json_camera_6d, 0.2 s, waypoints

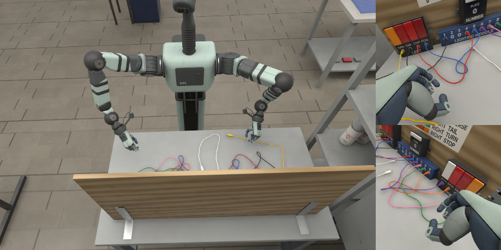R -265 110 1289, 43 43 79, 28 77 -57, 10, tips 14 24 91, 14 55 92, 5 37 62, -8 34 55. L 336 81 1384, -49 63 61, -32 -77 55, 10, tips 14 -24 90, 14 -56 91, 5 -36 63, -8 -34 55. Base. Camera 1247, -3 -59 -81
{"right": {"position": [-0.265, 0.110, 1.289], "rotation": [0.859, -0.466, -0.214, 0.278, 0.773, -0.570], "gripper": 0.010, "thumb": [0.014, 0.024, 0.091], "index": [0.014, 0.055, 0.092], "middle": [0.005, 0.037, 0.062], "ring": [-0.008, 0.034, 0.055]}, "left": {"position": [0.336, 0.081, 1.384], "rotation": [-0.812, -0.069, -0.579, -0.323, -0.774, 0.545], "gripper": 0.010, "thumb": [0.014, -0.024, 0.090], "index": [0.014, -0.056, 0.091], "middle": [0.005, -0.036, 0.063], "ring": [-0.008, -0.034, 0.055]}, "base": [0.000, 0.000, 0.000]}

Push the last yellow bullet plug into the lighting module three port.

{"right": {"position": [-0.265, 0.110, 1.290], "rotation": [0.858, -0.466, -0.215, 0.277, 0.774, -0.569], "gripper": 0.010, "thumb": [0.014, 0.024, 0.091], "index": [0.014, 0.055, 0.092], "middle": [0.005, 0.037, 0.062], "ring": [-0.008, 0.034, 0.055]}, "left": {"position": [0.299, 0.053, 1.429], "rotation": [-0.857, -0.212, -0.469, -0.127, -0.796, 0.592], "gripper": 0.010, "thumb": [0.014, -0.024, 0.091], "index": [0.014, -0.055, 0.091], "middle": [0.005, -0.036, 0.063], "ring": [-0.008, -0.034, 0.055]}, "base": [0.000, 0.000, 0.000]}
